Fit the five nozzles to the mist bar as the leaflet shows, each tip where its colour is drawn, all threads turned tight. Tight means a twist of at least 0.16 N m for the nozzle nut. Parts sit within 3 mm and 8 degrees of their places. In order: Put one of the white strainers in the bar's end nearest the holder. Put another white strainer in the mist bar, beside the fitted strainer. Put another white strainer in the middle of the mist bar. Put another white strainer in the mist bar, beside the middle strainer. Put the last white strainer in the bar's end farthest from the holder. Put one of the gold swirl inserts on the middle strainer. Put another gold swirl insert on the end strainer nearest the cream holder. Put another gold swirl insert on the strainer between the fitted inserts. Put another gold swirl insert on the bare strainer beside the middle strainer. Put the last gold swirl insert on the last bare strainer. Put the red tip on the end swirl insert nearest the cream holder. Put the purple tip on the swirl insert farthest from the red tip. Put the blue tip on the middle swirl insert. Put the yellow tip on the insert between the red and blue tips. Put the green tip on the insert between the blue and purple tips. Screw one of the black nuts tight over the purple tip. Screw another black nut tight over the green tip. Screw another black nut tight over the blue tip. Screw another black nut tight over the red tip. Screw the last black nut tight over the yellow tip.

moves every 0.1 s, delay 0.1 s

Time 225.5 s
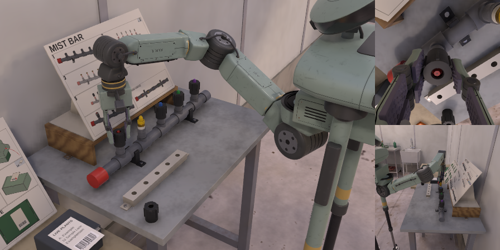C532 R453667508500600500598500522035e523625561

R500503501501556500500
R500503501501557500500e499502501
R500503501500556500500
R500503501500557499500e500502501
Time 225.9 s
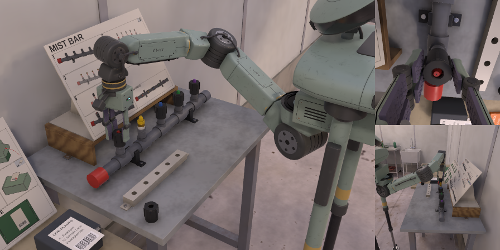C532 R453667508500600500584500445035e524625561

R501503501500558499500e499502500
R501503501500557499500e500501500
R501503500500556499500e500501501
R501503500500556499500e499501500
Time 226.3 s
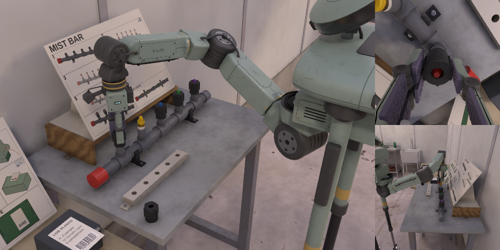C532 R453667508499600500518500402035e524625561

R501503500500557499500e498504501
R501502500500557499500
R501502500499556499500e499503501
R501502499499556500500e499502501
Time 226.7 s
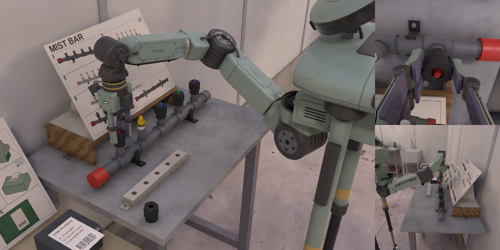C532 R453667508500600500442500419035e524624561

R500502499499557499500e499503501
R500502499499556499500e499501500
R500502499500556500500
R500502499500557500500e503492497
